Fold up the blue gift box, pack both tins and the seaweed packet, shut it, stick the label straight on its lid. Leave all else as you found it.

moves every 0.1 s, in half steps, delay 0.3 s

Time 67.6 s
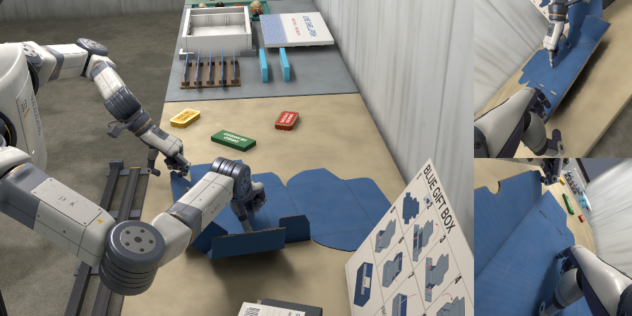C528 R502704556527596501500499600077t513484621i514608622m506544574r490540566l478539559e454654459 L450696599504600499404504527030t516484607i516423607m506456574r490460566l478461559e389642681

Ri506490504
Rt508516505i506488504
Rt508517505i506486505
Ri506484505
Rt509518505i506483505
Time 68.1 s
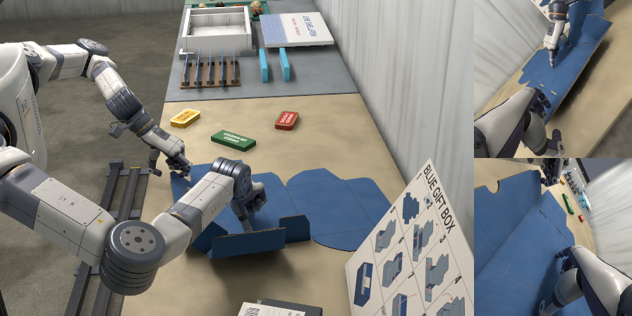C528 R502704556528596501500499600076t514484622i515608623m506544574r490540566l478539559e454654459 L451697599504600499404504526030t516484607i516423607m506456574r490460566l478461559e389642681

Rt509519505
Rt509520505
hold
Rt508522506
Rt509522506
Rt509523506 L508504502500498500500
Rt509523506 L516510501498496498500e504500499
Rt509523506 L528520504497494493500
Rt509524506 L543532509497492487500
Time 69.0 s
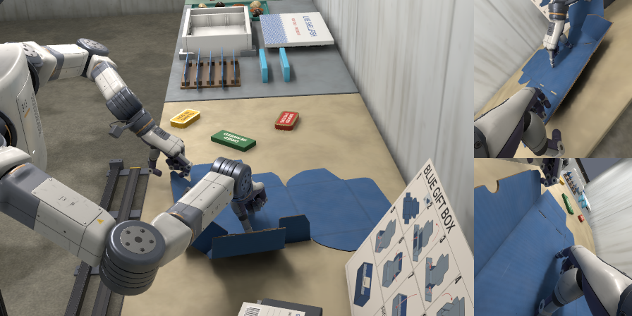C528 R502704556527596501500499600076t515485622i515608623m506544574r490540566l478539559e454654459 L451697599504600499404504526030t516484607i516423607m506456574r490460566l478461559e389642681

Rt509524505 L554540513495492483500
L562520517495494485500
Rt509524505i505483505 L566496516498500489500
Rt509525505 L571478512499508496500
L575476505500514498500
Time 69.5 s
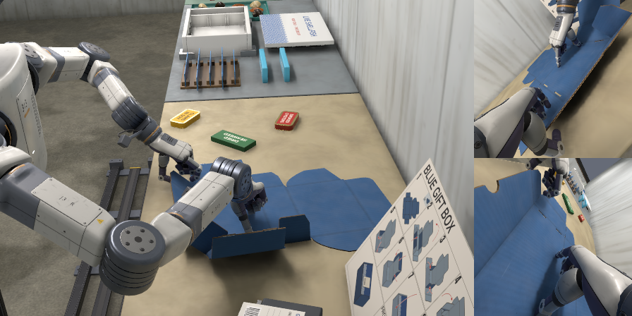C528 R502704556528596501500499600075t515485622i516608623m506544574r490540566l478539559e454654459 L459702600513599497403514521030t516484607i516423607m506456574r490460566l478461559e389645680

Rt509526505i504483504 L577476493500520500500
L570482476500524502500e552484486
L561484459500528502500
Ri504483505 L550486447500528500500
Rt509527506 L533488437500526500500
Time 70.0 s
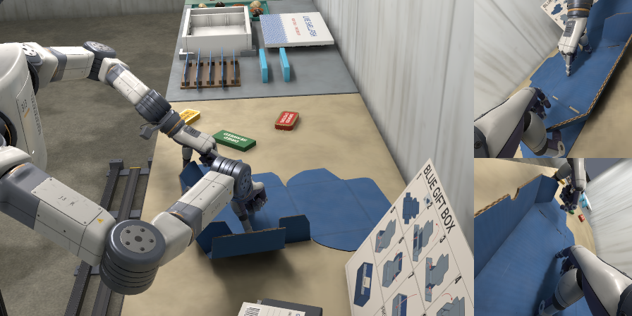C528 R502704556528596501500499600075t515485622i516608623m506544574r490540566l478539559e454654460 L477696600516599494407517532030t516484607i516423607m506456574r490460566l478461559e398643678

L518492432498526500500
L500498429500524502500
L486504430500524502500
L477512434500522502500
L471520441500522500500e520510484
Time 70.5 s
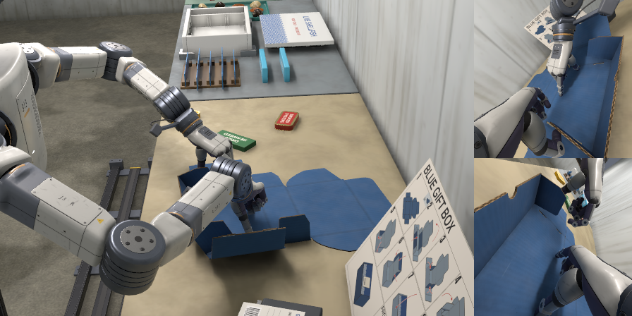C528 R502704555527596501500499600075t515486622i516608623m506544574r490540566l478539559e454654459 L483693586515598491416518551030t516484607i516423607m506456574r490460566l478461559e408642673

L466530446500522500500e515512485
Rt509525505 L464534456500520502500
L475528472500516502500t501500500
Ri503483505 L488518487
L508500510498504500500
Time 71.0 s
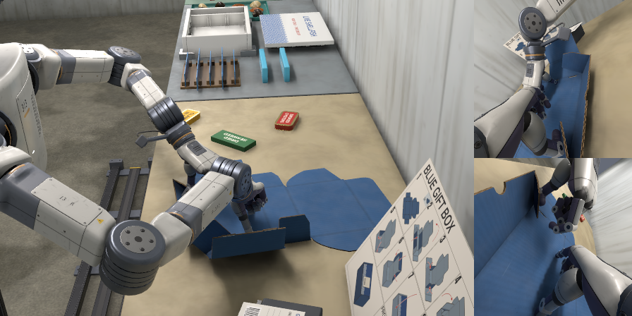C528 R502704555527596501500499600074t515486622i516608623m506544574r490540566l478539559e454654459 L474696571513599489427517567030t515484607i516423607m506456574r490460566l478461559e415645667

L522486531
L533464550500500502500
L534448554
L537434557
Rt509526505 L545434560
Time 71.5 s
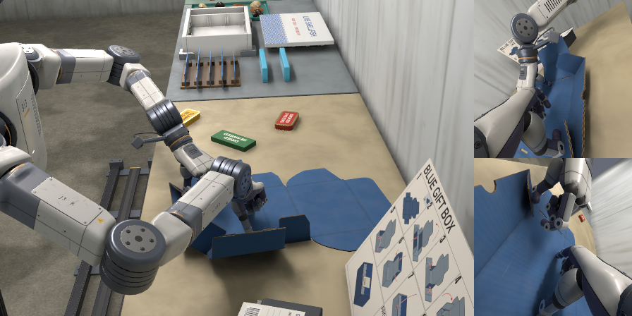C528 R502704555528596500500500600075t515486622i515608623m506544574r490540566l478539559e454654460 L474695573512598487431517571030t516484607i516423607m506456574r490460566l478461559e413642669

L565462570502504502500
L586496581503506505500
L598532588503506505500
L601550586503506505500
L599562586505506503500
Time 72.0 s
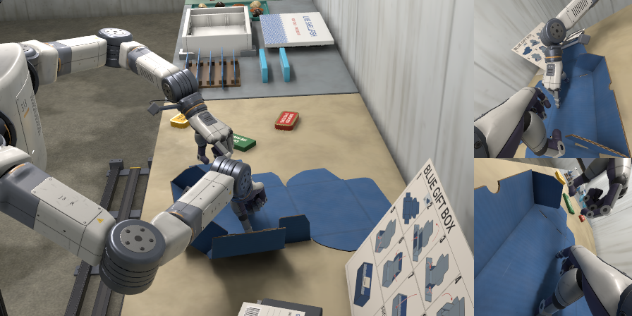C528 R502704555528596500500500600075t514486622i515608623m506544574r490540566l478539559e454654460 L483682587511599488432516572030t516484607i516423607m506456574r490459566l478461559e411633674

Ri504483505 L597564585505508503500
Rt510525506 L593560582504506503500e545528460
L583552572504506503500
Rt510524505 L557534548
L532520525
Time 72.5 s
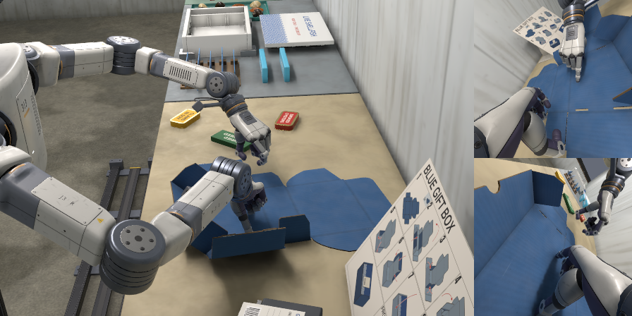C528 R502704555528596500500500600075t515486622i515608623m506544574r490540566l478539559e454654460 L506694608507599491436512576030t516484607i516423607m506456574r490459566l478461559e417637669

L514510509
hold
hold
hold
hold
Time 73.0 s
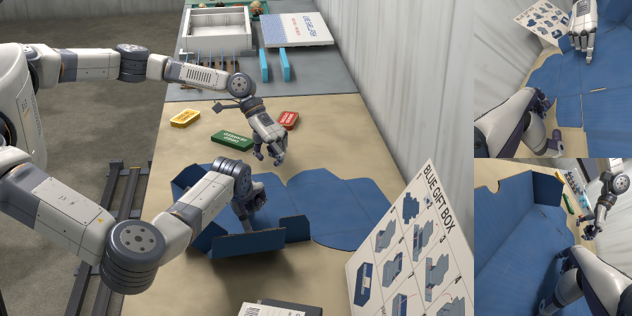C528 R502704556528596501500500600075t515486622i515608623m506544574r490540566l478539559e454654460 L515699616506599492437510577030t516484607i516423607m506456574r490459566l478461559e423641662

hold
L506508501
L506510501
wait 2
Ri505484504
Rt510524505
L506514499
Rt510523505 L507528497
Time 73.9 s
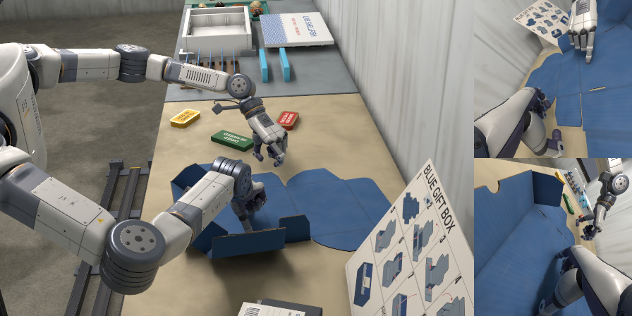C528 R502704556528596501500500600075t515486622i515608623m506544574r490540566l478539559e454654460 L515699617507599492437510577030t516484607i516423607m506456574r490459566l478461559e423641662

L509542494
L510548492
L510540490
Rt509522505 L508528489
L509514486
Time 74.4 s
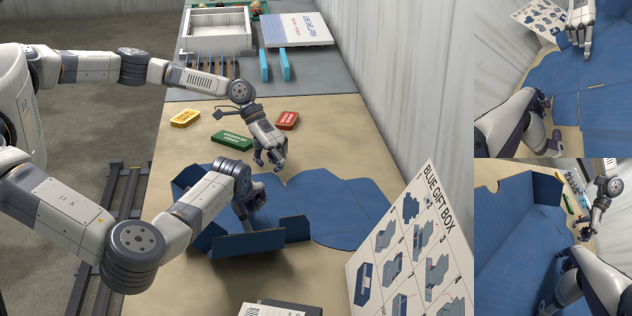C528 R502704556528596501500499600075t515486622i515608623m506544574r490540566l478539559e454654460 L516705615506599492437510577030t516484607i516423607m506456574r490459566l478461559e424644660

L508514481
L509514484
Rt510521505 L509512487
L508508489t501499500
Ri504484505 L506498489
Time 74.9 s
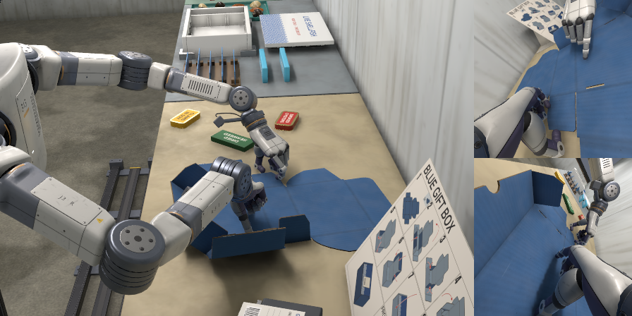C528 R502704556528596501500499600075t515486622i515608623m506544574r490540566l478539559e454654460 L516707613507600493437510577030t515485607i516423607m506456574r490459566l478461559e425645659

Ri504484505 L508488489
L509478487t502498499
L509472486t503497498
Rt509521505 L510466482t503496498e507476504
L511464476
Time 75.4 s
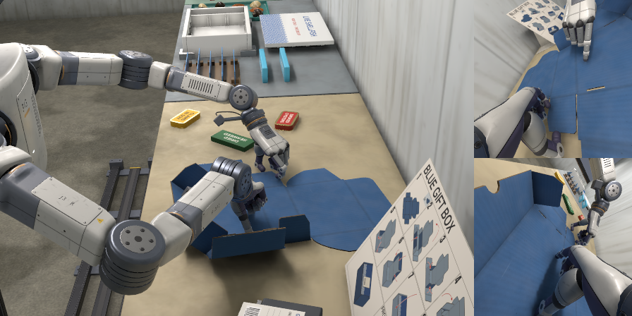C528 R502704556528596501500499600075t515485622i515607623m506544574r490540566l478539559e454654459 L516705612506600493437510577032t514486608i516423607m506456574r490459566l478461559e425644659

L512462472t503496498
L513468464498502502500t503496498
Rt510520505 L517478455498504500500
L521492445496506499500
L524506433494510499500
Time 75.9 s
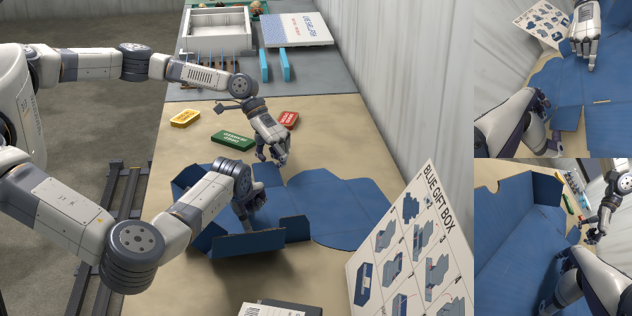C528 R502704556528596501500499600075t514485622i515607623m506544574r490540566l478539559e454654459 L517694609507599492438510578029t516484607i516423607m506456574r490459566l478461559e426639660

L527524428494510499500
L527538426498508500500t498500500e531514457
Rt511519505 L526548432500506502500t497503501e530514455
L525526436498504500500t498502500e527508459
Rt510519505 L520530443498504500500t498502500
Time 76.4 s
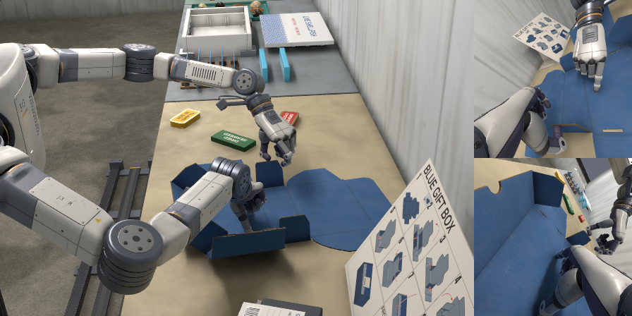C528 R502704556528596501500499600075t514485622i515607623m506544574r490540566l478539559e454654460 L520691596507599489443513581026t519481606i516423607m506456574r490459566l478461559e431638655

L518542451500506500500
L519548459t499502500
L515550468500504500500
Rt510520505 L512532480
L509500494t500501500
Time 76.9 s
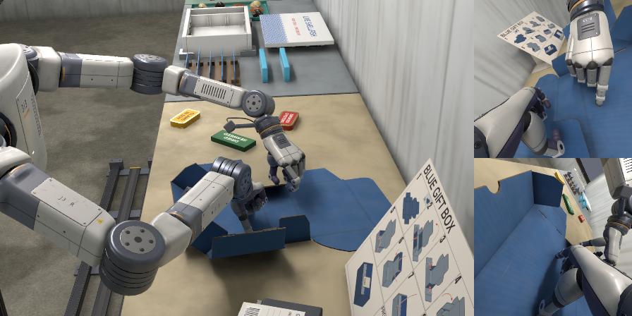C528 R502704556528596501499499600075t515485622i515607623m506544574r490540566l478539559e454654459 L524700580507599488447513584029t516483607i516423607m506456574r490459566l478461559e438643641

L507460504
L504426511e498454528
L489414524500504500500
Rt510521505 L466428548500508502500t501500500
L444458576502510502500
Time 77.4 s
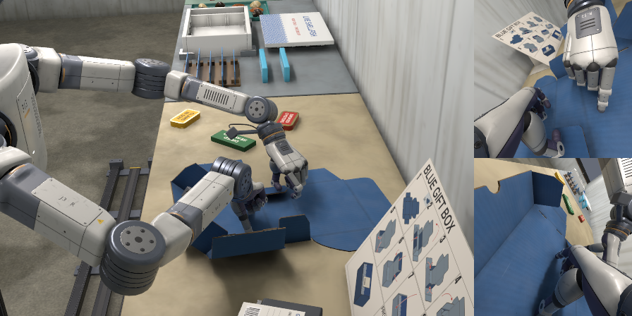C528 R502704556528596501499499600075t515485622i515607623m506544574r490540566l478539559e454654459 L525696578507599488447514584030t515484607i516423607m506456574r490459566l478461559e439641641

L427484597502512502500
L417506606502514502500e422496590
L415520605501516504500e416500581
L417528606501516504500e416502571
L415536605501516504500e411506564
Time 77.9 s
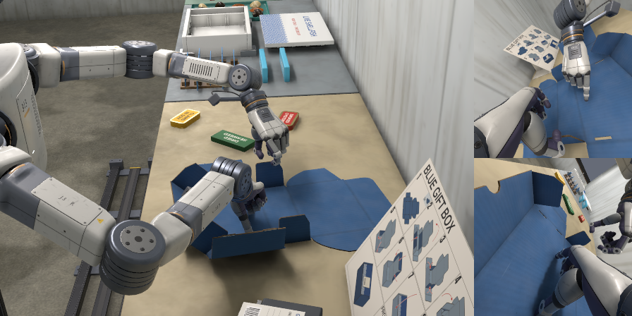C528 R502704556528596501499499600075t515485622i515607623m506544574r490540566l478539559e454654459 L509684597506599489455513588030t516484607i516423607m506456574r490459566l478461559e426636661

L418544604502514502500e415506554
L420552602502514502500
L433556588502514502500
L450552565501512504500
L474540540
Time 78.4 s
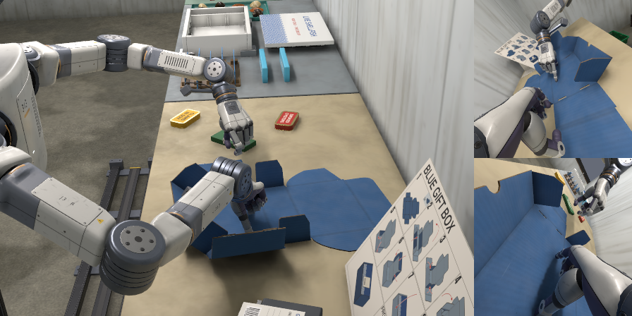C528 R502704556528596501499499600075t515485622i515607623m506544574r490540566l478539559e454654459 L489691620504599490465511593030t516484607i516423607m506456574r490459566l478461559e409637674

L492524519
L503510505
L506504499500500500500
hold
hold
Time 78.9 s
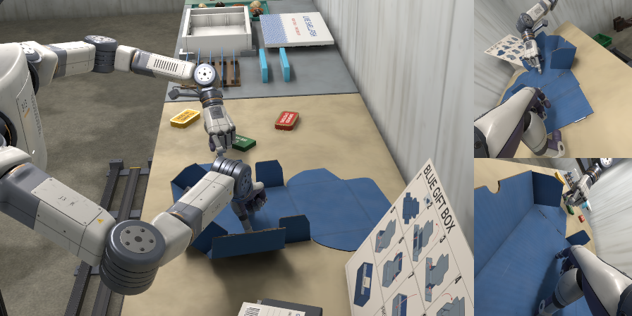C528 R502704556528596501499499600075t515485622i515607623m506544574r490540566l478539559e454654459 L479699632503599490471510595030t516484607i516423607m506456574r490459566l478461559e398639679

L508522500
L509536496
L509548494
L510546492
L509534487
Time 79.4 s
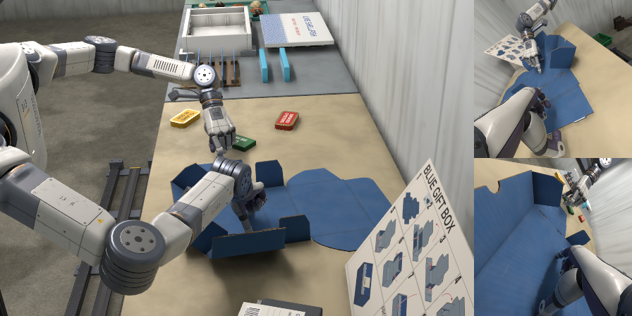C528 R502704556528596501499499600075t515485622i515607623m506544574r490540566l478539559e454654460 L479702631503599490471510595030t516484607i516423607m506456574r490459566l478461559e398640678

L509520486
L508514483
L510514482e511498496
L509512486
Rt510521505 Lt500499500
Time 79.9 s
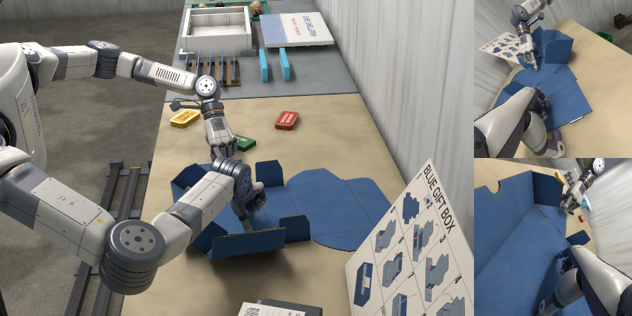C528 R502704556528596501499499600075t515485622i515607623m506544574r490540566l478539559e454654460 L480707629503600491471510595030t516484607i516423607m506456574r490459566l478461559e400642677

L506506491
L506498491
L506488489
L508476489496502501500t500497499
Rt509521505 L509468487492502500500
L509464484490500498500t501496498
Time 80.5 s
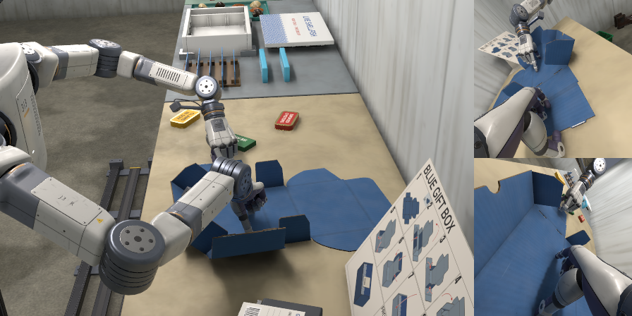C528 R502704556528596501499499600075t515485622i515607623m506544574r490540566l478539559e454654459 L480707628503600491471510595031t516486608i516423607m506456574r490459566l478461559e401641677

L510462480486500497500t500495497
L509462475484500497500
L510464471478500496500t500495497
L511470467473502494500
L511488466469502492500
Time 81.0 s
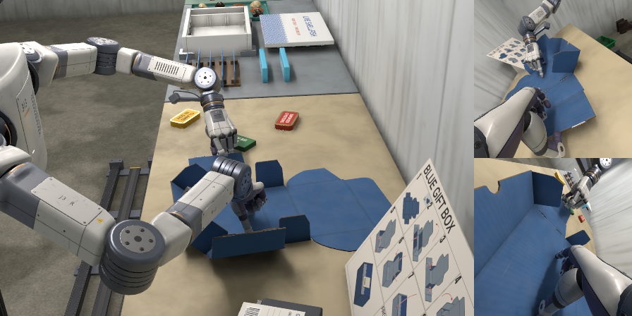C528 R502704556528596501499499600075t515485622i515607623m506544574r490540566l478539559e454654459 L481697626505599484471517594031t516485608i516423607m506456574r490459566l478461559e399639678

Rt509521505 L513508464467502491500
L513532466471500494500
Rt509521505 L513550466475502495500t500502500e505540485
L513566466480502498500t499505502
L513574466485502501500t499511504
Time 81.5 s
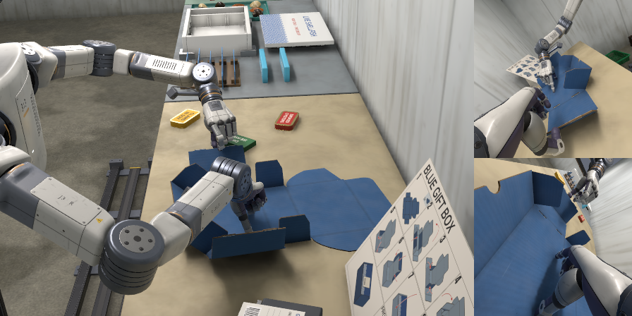C528 R502704556528596501499499600075t514485622i515607623m506544574r490540566l478539559e454654459 L482690620511593465473537589025t516480605i516423607m506456574r490459566l478461559e397642678

L516548471t500512503
Ri505485504 L511498484500500500500t500506501
L508474481510500502500t500504500
Rt508520505 L511464476517500506500t500502500
L515458468523500509500
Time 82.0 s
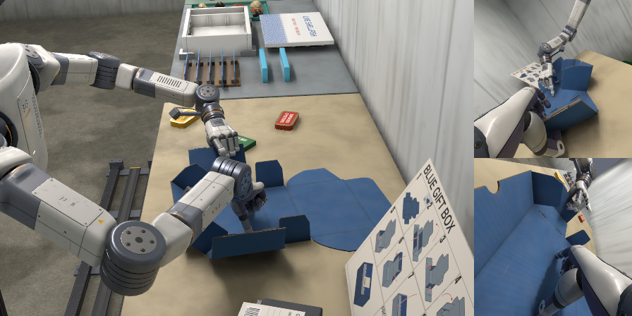C528 R502704556527596501500499600075t515485622i516607623m506544574r490540566l478539559e454654459 L483698613513587452475550583030t516484607i516423607m506456574r490459566l478461559e398650675

L516456462529500510500t501499499
Ri504485504 L515458454531500510500
Rt508520505 L517464448533500511500t501497499e554448487
Ri504485504 L518472442532500513500e562448478
L518480440532500513500t501496498l501501501
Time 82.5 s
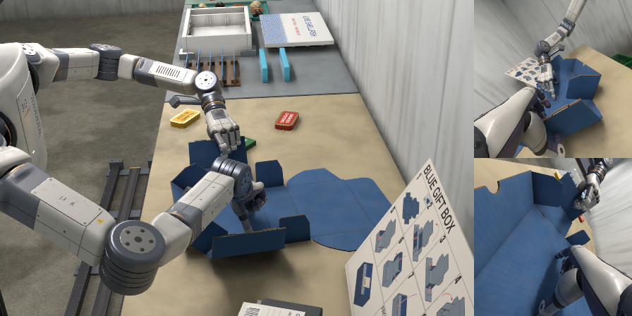C528 R502704556527596501500499600075t515485622i516607623m506544574r490540566l478539559e454654459 L484689607510593466473536590034t516488608i516423607m506456574r490459566l479461559e402643676

Rt508521505 L518488440529500510500
Rt507521505 L517492448525498509500t500496498
L511492474515498507500
L507488504
Rt507520505 L501474535
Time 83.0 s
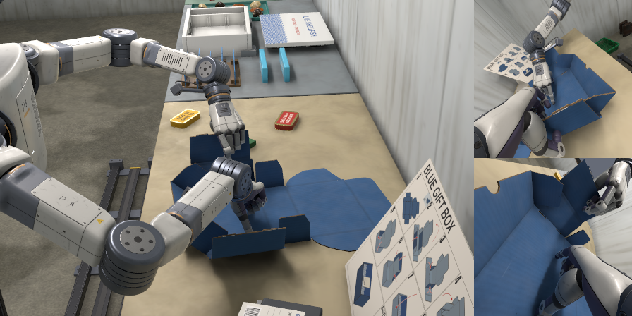C528 R502704556527596501500499600075t514485622i515607623m506544574r490540566l478539559e454654459 L486681595502600492472508596031t516485607i516423607m506456574r490459566l479461559e416631670

L498460551494500499500
L497448553488500498500
L499444545484500497500t500501500
L502458531488500498500t500502500
Rt507519504 L505480517t500502501
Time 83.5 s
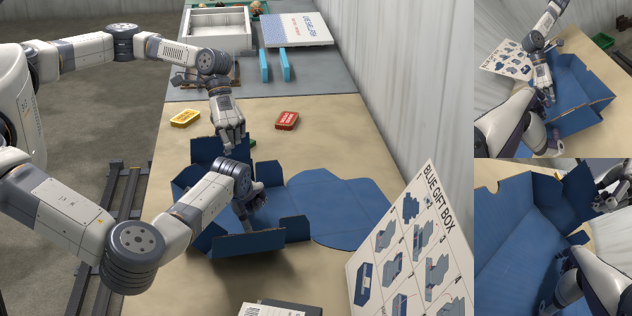C528 R502704556527596501500499600075t514485622i515607623m506544574r490540566l478539559e454654459 L486675597500600498471502596028t516482606i516423607m506456574r490459566l479461560e417627670

Ri503485504 L507498506498500502500
hold
Rt507519504
Rt507517504
Rt506516504
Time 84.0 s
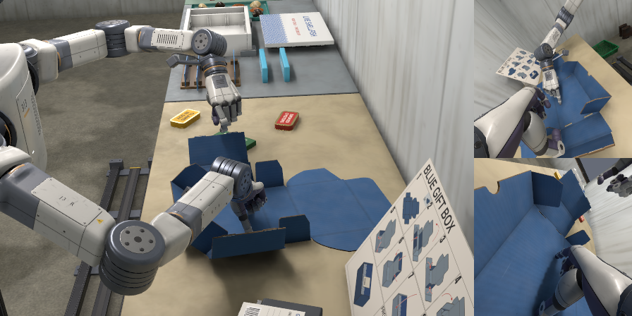C528 R502704556527596501500499600075t514485622i515607623m506544574r490540566l478539559e454654459 L485666604503599490471510595029t516484607i516423607m506456574r490459566l479461560e411626674

Rt506514504
hold
Ri504485504
hold
hold
Ri505486504
hold
hold
hold
Rt506515504
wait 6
Ri506485504 Lt500502502i500496502m500500502
Lt501513510i500482506m499494517r499500509l500500502
Lt501528512i502468505m498466537r498487534l499498520
Lt500541503i504459499m498436536r496448548l495473542
Lt497539491i505466494m499424516r497418530l490433535
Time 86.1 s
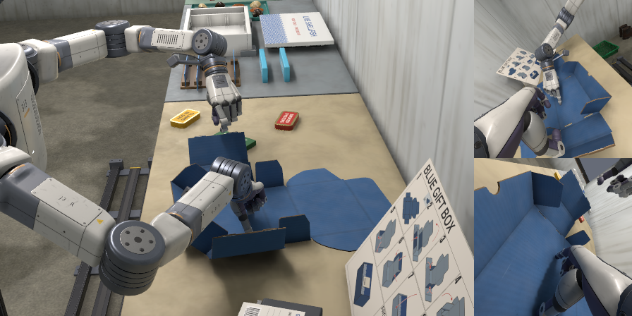C528 R502704556527596502500499600076t513484621i515606623m506544574r490540566l478539559e454654459 L485666604503599490471510595030t516484607i516422608m506456575r490459566l479461560e411626674

Lt498525488m500448499r500431507l491421506
Li502492496r501458490
Lt501505495m500490495r501483492l499475481
Lt500502497l500491490
Ll500495494
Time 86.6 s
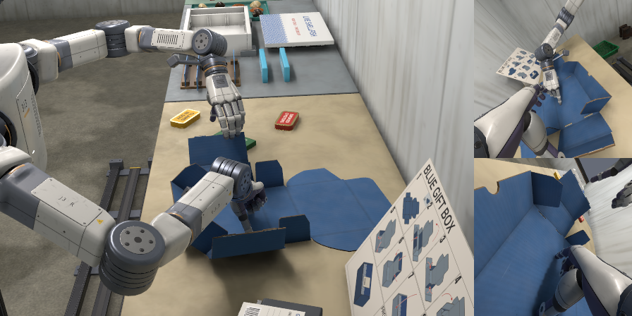C528 R502704556527596502500498600076t514484621i515606623m506544574r490540566l478539559e454654459 L485666604503599490471510595096t515533610i521371608m504376612r487381611l470390598e411626674

Lr500499499l500498498
L512506500t500497503i500501501m500501500r500504504l501503504
L516508499t500495504i500503502m500502501e505496497
Rt506514504 L521510498502500498500t500498502i500504503m500504503r500503503l501502503e509492496
L527514497t500497503i500505504m500504504r500506504l502504505
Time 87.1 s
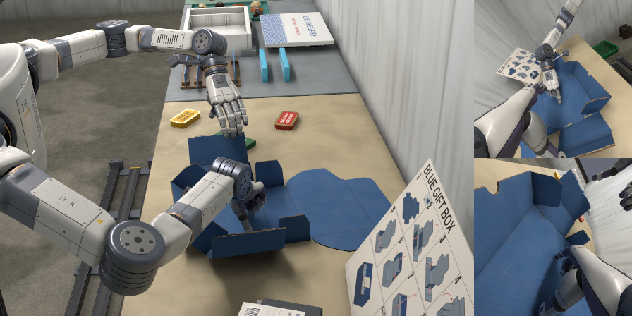C528 R502704556527596502500498600076t514484621i515606623m506544574r490540566l478539559e454654459 L485666604503599490471510595096t515536606i521370607m504370608r488370605l469375583e411626674

L531516498505502497500t500491507i500511509m500511509r500506504l502506506
L535516497t500490508i500511509m500511509r500506504l501505505
Ri505486504 L533516499505500497500t500491506i500511508m500512508r500511508l500510509
L533516497t500494503i500505503m500505503r500510507l500504504
L533516499503500496500t500496502i500511506m500511506r500512507l500511508
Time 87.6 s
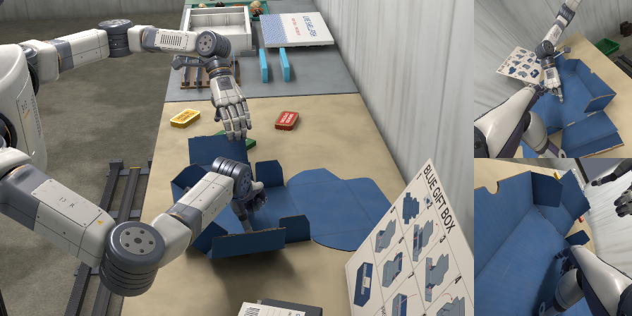C528 R502704556527596502500498600076t514484621i516606623m506544574r490540566l478539559e454654459 L488667603504600492472509595096t515530612i521376612m504376613r488377611l471382591e414626673

L533516497503500496500t500496503i500505503m500504503r500506503
L533516499505500497500t500494504i500511505m500511504r500510502l500508505
L533516499t500492504i500505502m500505501r500504501l500504502
Ri504486504 L533516499504500499500t500485504i500510502m500511501r500507501l500505502
L533516497503500496500t500487503i500508501m500506501r500506500
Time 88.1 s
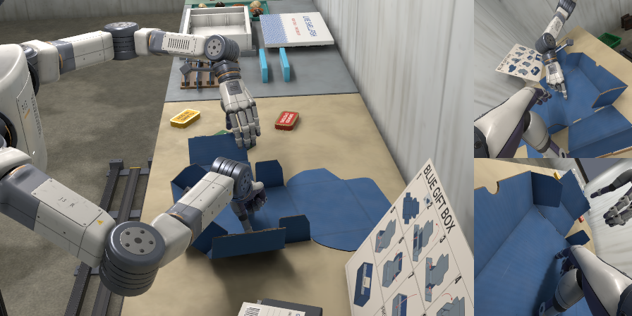C528 R502704556527596502500498600076t514484621i515606624m506544574r490540566l478539559e454654459 L495670602508600495472507596096t515519620i521392623m504391624r488392621l472397603e419627669

L533516497503500496500t500491501i500512500m500512500r500512500l500505502
L533518499503500496500t500496500i500505500m500505500r500505500
L531518498505500497500t500490500i500510500m500511500r500511500l500505501
L533518497t500490500i500505500m500505500r500505500
L533516497504500499500t500490500i500511500m500512500r500512500l499503500
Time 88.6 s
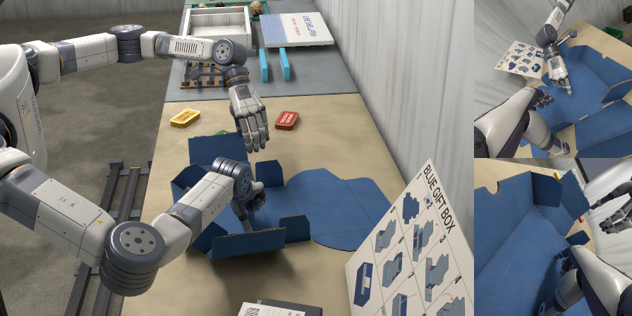C528 R502704556527596502500498600076t514484621i515606624m506544574r490540566l478539559e454654459 L502673602510599498472505596080t515502625i521408625m504406625r488406621l473408608e423628665

L533516499504500499500t500492500i500505500m500505500r500505500l499500499
Rt506514504 L531516498505500497500t500490500i500506500m500511500r500511500l499505499e515498485
L531518496503500496500i500505500m500505500r499505500e515498485
L533518497503500496500t500497500i500505500m500505500r499505500l499500499
L533518499503500496500t500501500i500501500m500501500r500502500l499490499
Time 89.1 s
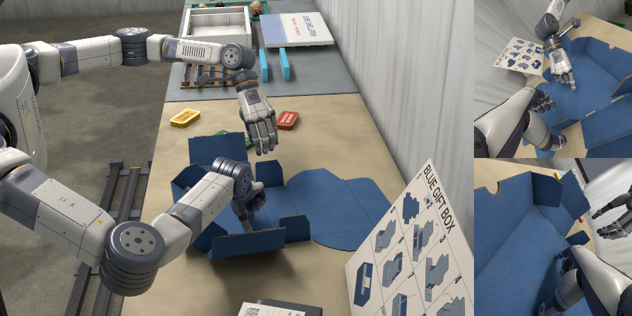C528 R502704556527596502500498600076t514484621i515606624m506544574r490540566l478539559e454654459 L508676601513599501472502596056t515489625i521418625m504418625r488417622l473417611e428629661

Rt506513504i505486504 L533518499t501495499i500503499m500503499l500497499
L531522500502500498500t500498500i500502500m500501500
L527532499502500498500t500493499i500504500m500502500r500506500l500513499
L522546500t500498500m500503500r500504500l500502500
L518552502502500500500t500496500i500505500m500505500r500505500l500505500
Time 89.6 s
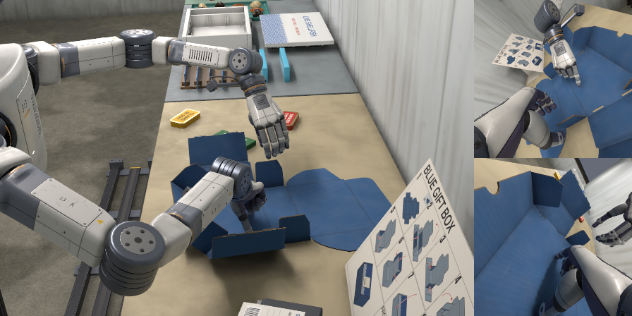C528 R502704556527596502500498600076t513484621i515606624m506544574r490540566l478539559e454654459 L514678601516599503473501596045t515483625i521423625m504424625r488423622l472414610e430629658

L516548501t500497500i500505500m500505500r500505500l500505500
L514538503t500497500i500505500m500505500r500505500l500504500
L510528502t500496500i500505500m500505500r500505500l500505500
L510518502i500505500m500505500r500505500l500505500
Lt500496500i500505500m500505500r500505500
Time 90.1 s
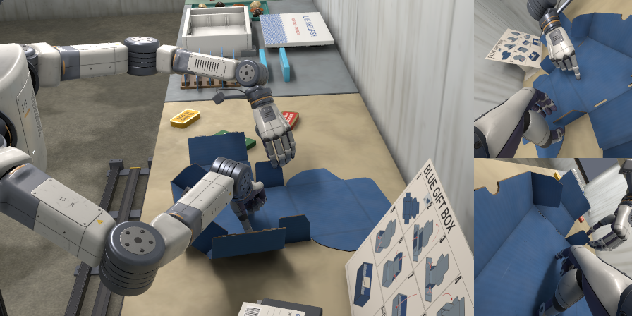C528 R502704556527596502500498600076t513484621i515605624m506544574r490540566l478539559e454654459 L518687601517598505473500596033t515477624i521429625m504429625r488430622l472424609e433634654

Lt500496500i500505500m500505500r500505500l500505500
Lt500496500i500505500m500505500r500505500l500505500
Lt500496500i500505500m500505500r500505500l500505500
Rt505513503 Lt500496500i500505500m500505500r500505500l500506500
L504506499t500496500i500505500m500505500r500505500l500506500
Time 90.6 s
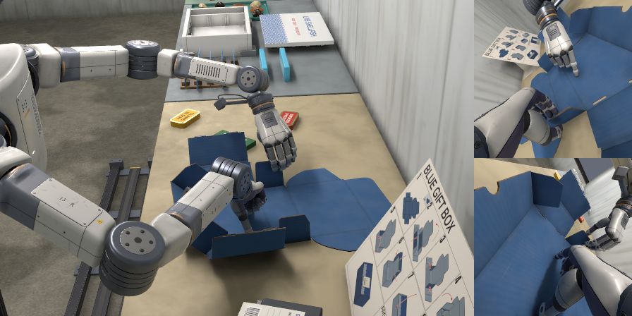C528 R502704556527596502500498600076t513484621i515605624m506544574r490540566l478539559e454654459 L518690601517598505473500596020t515472624i521437625m504437625r488438622l472432609e433635653

L500504498500500500500t500496500i500505500m500505500r500505500l501506500
L494500499500500498500t499495500i500505500m500505500r500505500l501506500
Rt505511503i505485504 L486494497501500496500t499495500i500505500m500505500l500506500e483488523
L478490496501500494500t500495500e478482530
Rt505511503 L469490494501500494500t501493497i500504498m500502498r500505500l500506500
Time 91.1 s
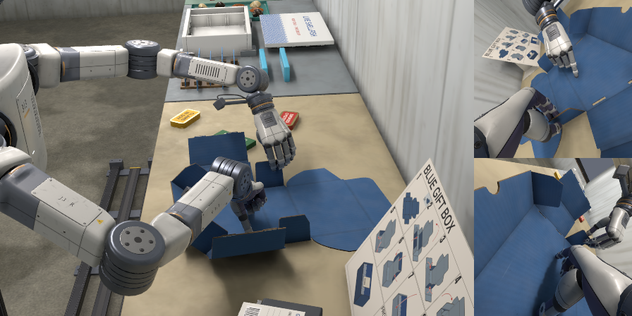C528 R502704556527596501500499600075t513485622i515606623m506544574r490540566l478539559e454654459 L518690600517598505473500596007t516466624i521445626m504444625r488445622l472441609e433635654

L461492492502500492500t503482493i499509496m500505497
L457496491504500493500t505471486i499514493m500508495r501505498
L453502490504500493500t506469485r501507497
L449508490504500493500t506469485i499513494l500501500
L447514489501500494500r501505498
